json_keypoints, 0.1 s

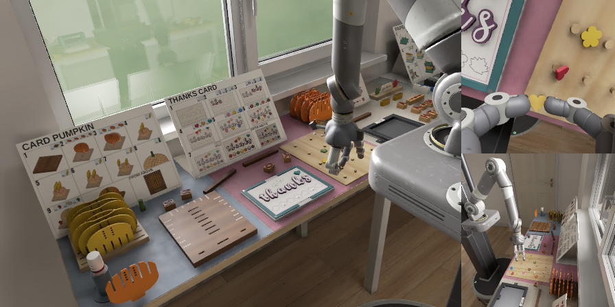R 430 -40 43, 1 -2 -100, 40 -92 2, 15, tips 0 -21 158, 30 110 169, 0 17 160, -30 104 172. Base. Camera -277 681 701, 78 -37 -51, -48 -87 -10
{"arm": {"points": [428.5, -38.2, 163.0, 422.7, -24.2, 42.6, 436.7, -56.6, 43.4], "thumb": [0.0, -21.4, 157.9], "index": [30.3, 109.7, 169.1], "middle": [0.0, 17.2, 160.3], "ring": [-30.3, 103.5, 171.6]}, "base": [0.0, 0.0, 0.000]}

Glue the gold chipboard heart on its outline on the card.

{"arm": {"points": [452.5, 5.5, 175.8, 450.9, 11.5, 55.6, 456.3, -8.2, 56.2], "thumb": [0.0, -17.7, 156.0], "index": [30.3, 112.4, 167.3], "middle": [0.0, 12.9, 157.6], "ring": [-30.3, 102.3, 172.0]}, "base": [0.2, 0.0, 0.000]}
